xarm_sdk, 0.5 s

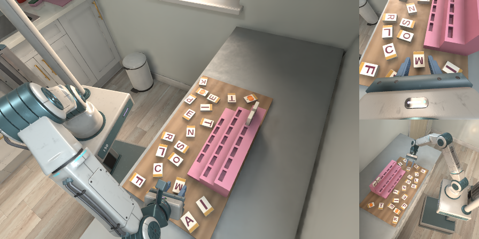R 539 -154 62, 5 69 -72, 100 1 8, 47. Base. Camera 670 -281 718, -26 50 -83, 95 30 -11
arm.set_servo_cartesian([539.0, -154.0, 61.7, 173.6, -43.2, 95.2])
arm.set_gripper_position(362)
base.move(0.0, 0.0, 0.0)

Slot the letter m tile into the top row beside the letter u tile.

arm.set_servo_cartesian([537.8, -156.9, 57.4, 180.7, -45.1, 88.8])
base.move(0.1, 0.0, 0.0)
